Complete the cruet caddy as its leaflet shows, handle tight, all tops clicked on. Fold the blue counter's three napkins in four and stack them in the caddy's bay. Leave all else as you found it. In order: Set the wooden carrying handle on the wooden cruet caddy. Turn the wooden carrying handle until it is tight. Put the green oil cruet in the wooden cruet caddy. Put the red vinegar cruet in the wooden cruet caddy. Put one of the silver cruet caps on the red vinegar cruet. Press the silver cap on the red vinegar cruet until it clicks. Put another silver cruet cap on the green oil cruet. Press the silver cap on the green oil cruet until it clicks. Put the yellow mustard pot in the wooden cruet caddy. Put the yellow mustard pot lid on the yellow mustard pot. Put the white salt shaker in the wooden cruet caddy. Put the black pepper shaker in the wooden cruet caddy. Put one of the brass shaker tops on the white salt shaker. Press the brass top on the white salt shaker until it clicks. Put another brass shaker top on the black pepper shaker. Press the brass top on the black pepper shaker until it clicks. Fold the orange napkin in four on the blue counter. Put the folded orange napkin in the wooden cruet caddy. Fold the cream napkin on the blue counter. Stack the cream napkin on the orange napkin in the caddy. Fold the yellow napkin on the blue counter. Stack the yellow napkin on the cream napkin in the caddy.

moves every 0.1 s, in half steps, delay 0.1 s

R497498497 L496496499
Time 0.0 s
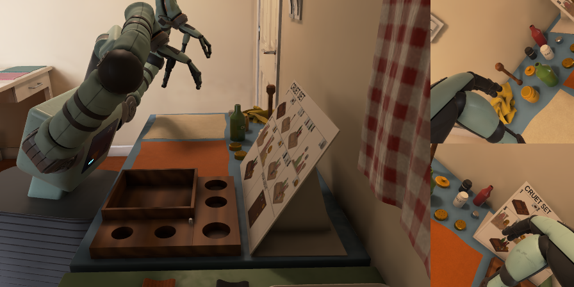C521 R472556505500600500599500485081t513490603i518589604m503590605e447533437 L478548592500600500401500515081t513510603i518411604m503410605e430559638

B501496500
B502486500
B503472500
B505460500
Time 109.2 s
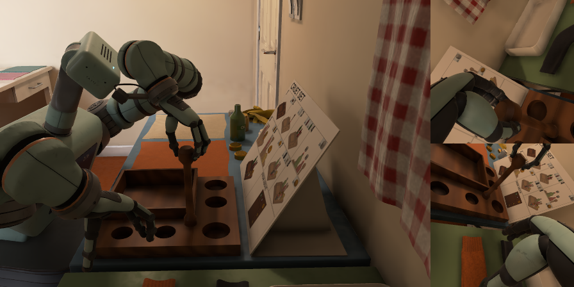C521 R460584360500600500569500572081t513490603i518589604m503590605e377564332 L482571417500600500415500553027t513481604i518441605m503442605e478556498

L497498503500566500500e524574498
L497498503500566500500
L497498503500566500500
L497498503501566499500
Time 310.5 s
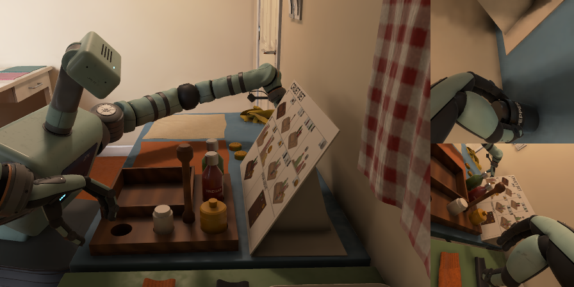C521 R451576363540591508563467570040t513513604i518566605m504565605e356577338 L557607542519598509459500591036t513486605i518438605m503437605e470579564

Lt501488498i500509498m500505499
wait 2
L497486500
L496472499
L491456497
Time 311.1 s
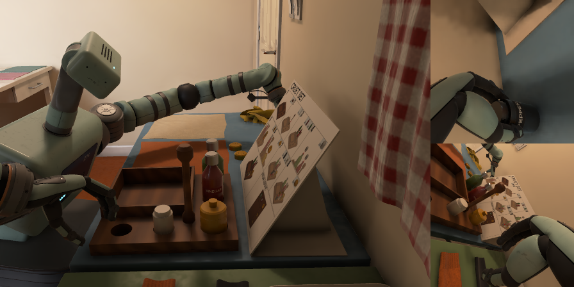C521 R451576363540591508563467570040t513513604i518566605m504565605e356577338 L557605542519598508459500591036t513487605i518439605m503438605e471578563

L486444497
L467440488500502500500t501486498m500505499
L447446477500506500500t501484497i499510498m500506499e473476527
L433466468500508500500t501482496i499511497
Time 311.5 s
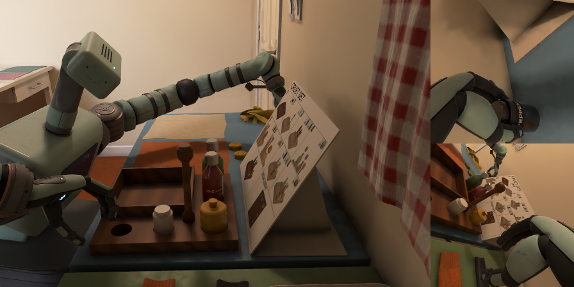C521 R451576363540591508563467570040t513513604i518566605m504565605e356577338 L552594540519598508460500592036t513487605i518439605m503438605e467573567

L425484463500510500500m501506498
L422494460499510501500i500511498
L423496458499510501500
L423494458499510501500
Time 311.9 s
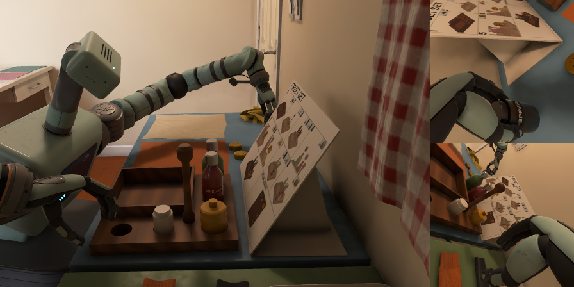C521 R451576363540591508563467570040t513513604i518566605m504565605e356577338 L536591531520598508466500594035t513486604i518439605m504438605e456571576

L420494459499510501500
L420496459499510501500
L422496457499512501500
L425496454499514501500
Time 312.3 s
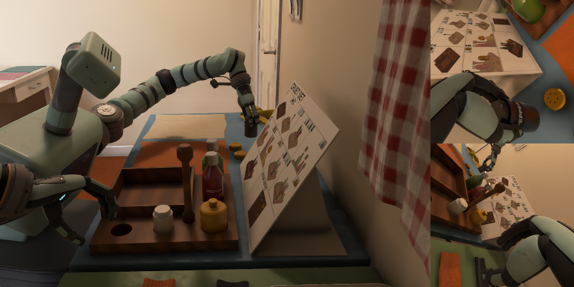C521 R451576363540591508563467570040t513513604i518566605m504565605e356577338 L519590522521598506473500596035t513486604i519439605m504438605e447568581

L426496453499514501500
L427496449499518501500
L431496444499520501500
L434496441499522501500
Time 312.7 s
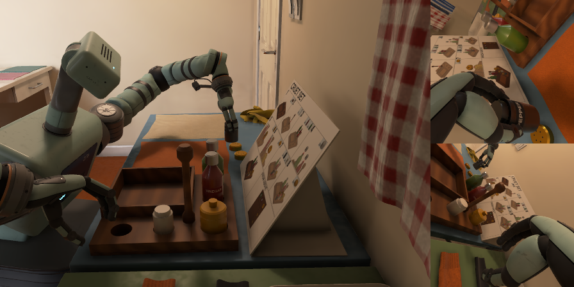C521 R451576363540591508563467570040t513513604i518566605m504565605e356577338 L504590511521598503485500599035t513486604i519439605m504438605e444566583

L437498439499524501500e520498488
L440498436499528501500
L441498434500530500500
L445498433500528500500
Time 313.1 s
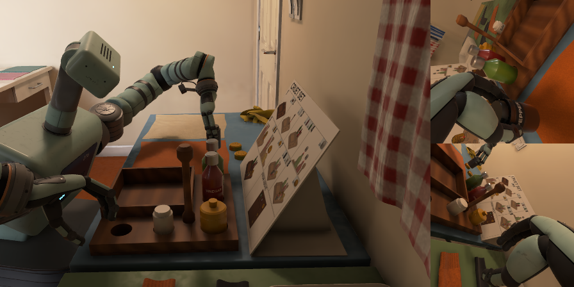C521 R451576363540591508563467570040t513513604i518566605m504565605e356577338 L490590497521598499504500600035t513486604i519439605m504438605e450566580

L445498433499528501500
L445498433499528501500
L447498431499528501500
L451498430499526501500e556500446
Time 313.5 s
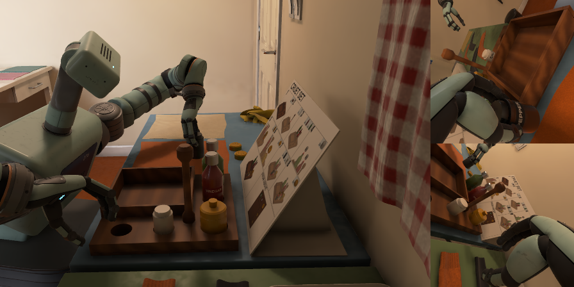C521 R451576363540591508563467570040t513513604i518566605m504565605e356577338 L479590482521598495525500597035t513486604i519439605m504438605e461568571

L452498428500522500500
L452496428500520500500
L455498428499520501500
L460498427497516500500
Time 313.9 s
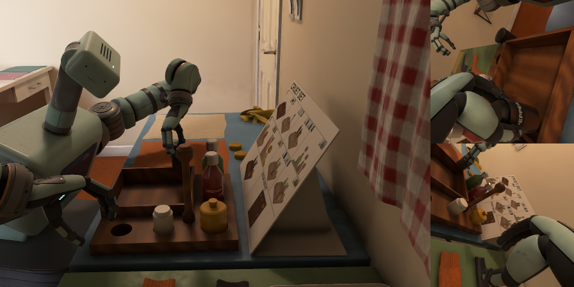C521 R451576363540591508563467570040t513513604i518566605m504565605e356577338 L469591465519598492541499591035t513486604i519439605m504438605e473567556

L461496426497514500500
L462498424499512501500
L464498423499510499500
L467496423499510499500
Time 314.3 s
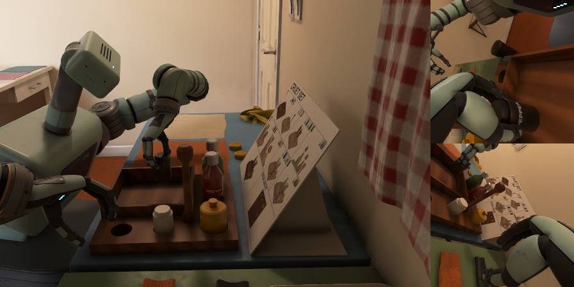C521 R451576363540591508563467570040t513513604i518566605m504565605e356577338 L461591448518598490551499586035t513486604i519439605m504438605e481565537

L468496424497508500500
L467498423497508500500
L468498424497508500500
L468498427497506500500
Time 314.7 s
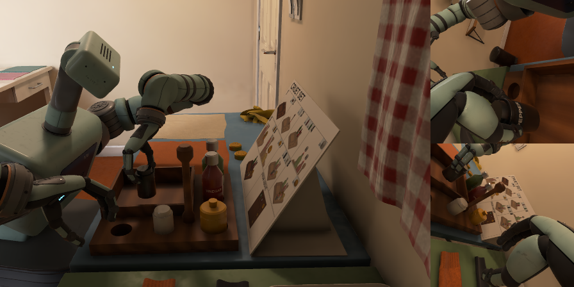C521 R451576363540591508563467570040t513513604i518566605m504565605e356577338 L453591430517598489557499582035t513486604i519439606m504438605e483563517

L468498432499506499500
L467502442
L470506454
L481516473
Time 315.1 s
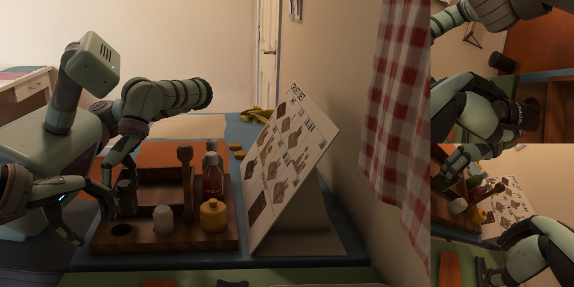C521 R451576363540591508563467570040t513513604i518566605m504565605e356577338 L446592415517598489560499580035t513486604i519439606m504438605e481562502

L490522490
L496520499
L499514501
L497506503499500501500
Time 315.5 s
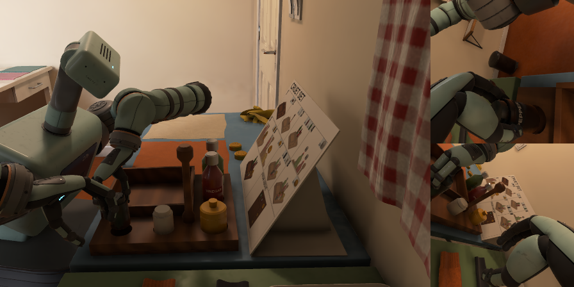C521 R451576363540591508563467570040t513513604i518566605m504565605e356577338 L444597412517598488560499580035t513486604i519439606m504438605e482565501

hold
L499496501
hold
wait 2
L499496504
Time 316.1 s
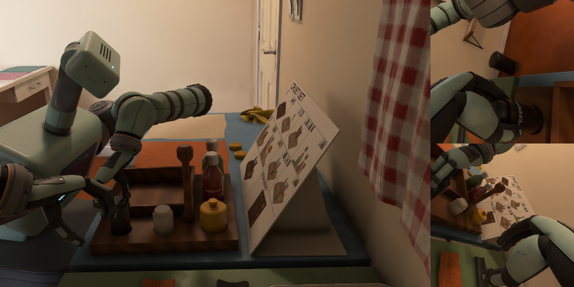C521 R451576363540591508563466570040t513513604i518566605m504565605e356577338 L444598412516598488560500580035t513486604i519439606m504438605e482566501

L500496506
hold
hold
hold
L499500501
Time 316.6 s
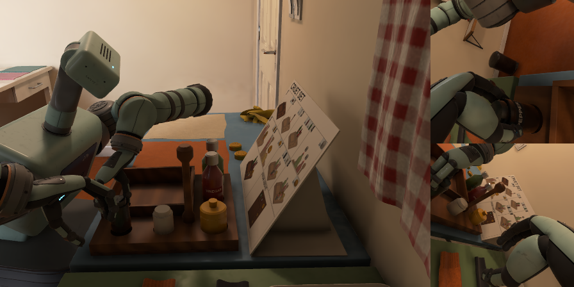C521 R451576363540591508563466570040t513513604i518566605m504565605e356577338 L445598413516598488560500580035t513486604i519439606m504438605e482566501

L497504500
L497506500
L499506501
L499506501
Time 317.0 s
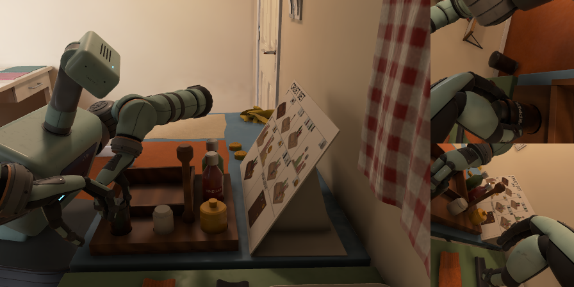C521 R451576363540591508563466570040t513513604i518566605m504565605e356577338 L445600412516598488560500580035t513486604i519439606m504438605e482567501

L497506503499500499500e501504501
Le500500500
hold
hold
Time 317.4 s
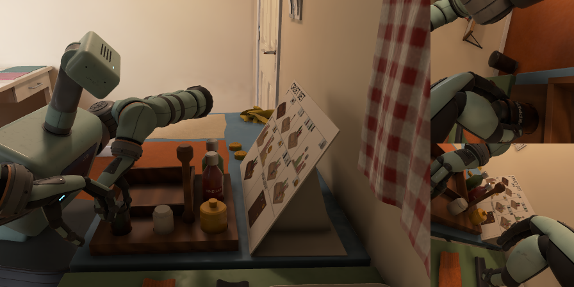C521 R451576363540591508563466570040t513513604i518566605m504565605e356577338 L444601412517598487560500580035t513486604i519439606m504438605e482567501

L499500501
L499506501
L497508503
L497506503
L499506501t501483497i498512497m500508498
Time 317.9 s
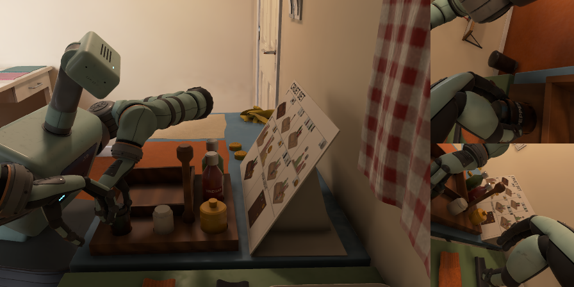C521 R451576363540591508563466570040t513513604i518566605m504565605e356577338 L444603412517598487560500580035t513486604i519439606m504438605e483568501

L499504501
hold
L497498503
hold
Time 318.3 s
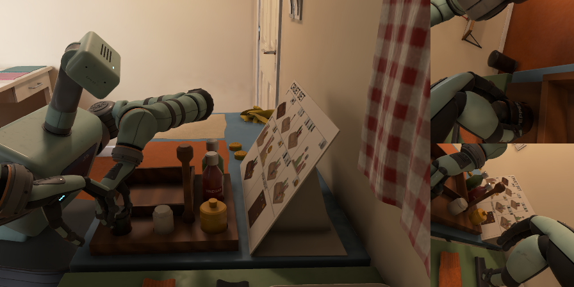C521 R451576363540591508563466570040t513513604i518566605m504565605e356577338 L444605412517598487560500580036t513487605i517439605m503438605e483569501

hold
Lt501487498i500508498m501505498
Lt500496500i500503500m500502500
Lt500501500i500499500m500499500
Lt500501500i500499500m500499500
Lt500501500i500498500m500498500
Lt500502500i500498500m500498500
Lt500505500i500493500m500493500
Lt500510500i500488500m500489500
Lt500507500
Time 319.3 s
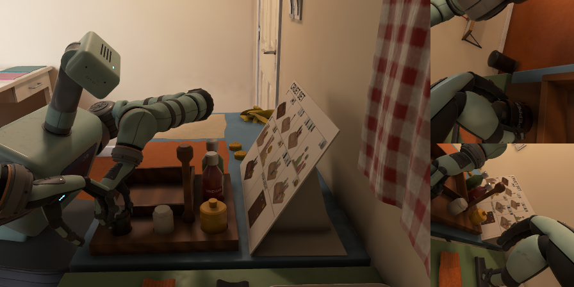C521 R451576363540591508563466570040t513513604i518566605m504565605e356577338 L444605412517598487560500580050t513493605i517431606m503431605e483569501

hold
hold
hold
L499486501
L500472503t500499500
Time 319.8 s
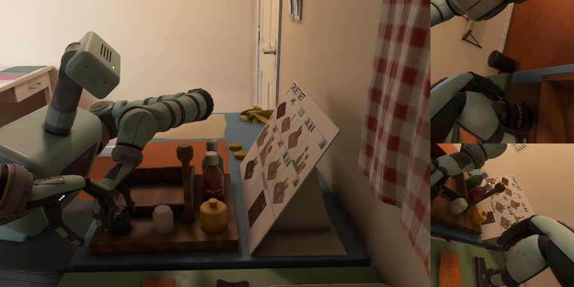C521 R451576363540591508563466570040t513513604i518566605m504565605e356577338 L444604412517598487560500580060t513497605i517425606m503425605e483568501

L501454507
L507446515501498501500
L525456541503494503500
L539472566504490504500
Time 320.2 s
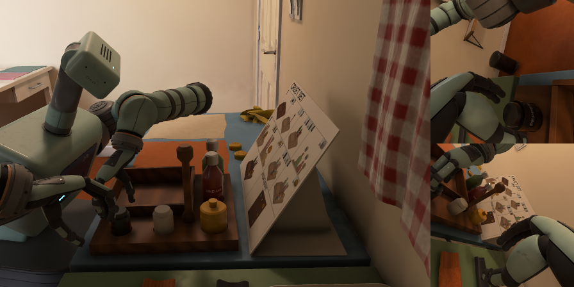C521 R451576363540591508563466570040t513513604i518566605m504565605e356577338 L446595415516598488559500581059t513496605i517425606m503425605e482563506

L541484582503484506500
L538490587501480504500
L535496587503480503500
L534498589503478503500
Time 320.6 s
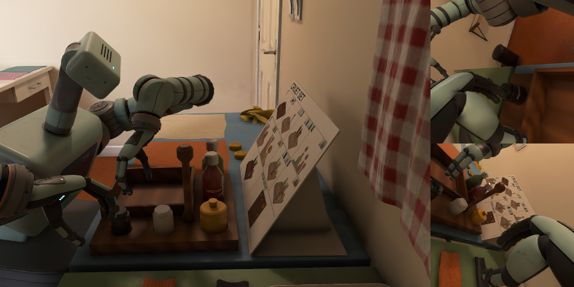C521 R451576363540591508563466570040t513513604i518566605m504565605e356577338 L455592433514599491548501588059t513496605i517425606m503425605e483563526

L532498590501478501500
L532498590501478501500
L532498590503478503500
L534498589504476501500
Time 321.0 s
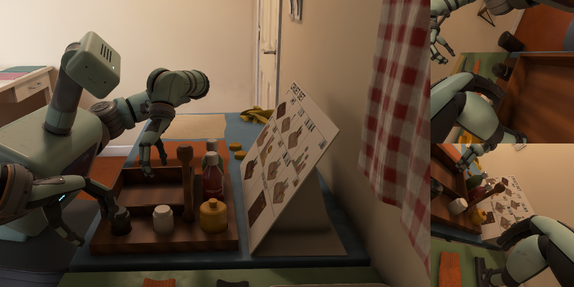C521 R451576363540591508563466570040t513513604i518566605m504565605e356577338 L462592452514599494533501594059t513496605i517425606m503425605e476564549

L535498587501476501500
L538500587500474503500
L541500587503472503500
L543502584503470503500
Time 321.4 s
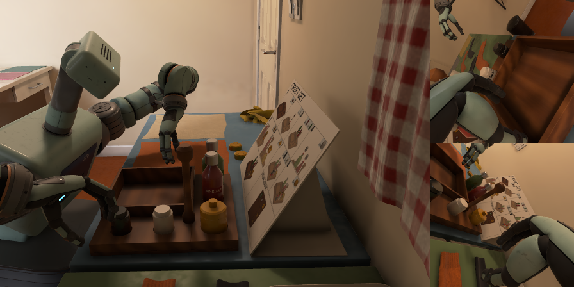C521 R451576363540591508563466570040t513513604i518566605m504565605e356577338 L471592471513599497514501599059t513496605i517425606m503425605e463565568

L545502580501468504500
L546500579501466504500
L546500576500466503500
L546502573500468503500
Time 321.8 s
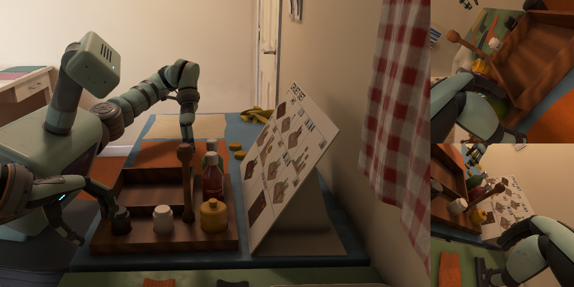C521 R451576363540591508563466570040t513513604i518566605m504565605e356577338 L481593489510599500489501599059t513496605i517425606m503425605e449565580

L546502573500468503500
L546502573501466504500
L547502569501466504500
L550504566500466503500
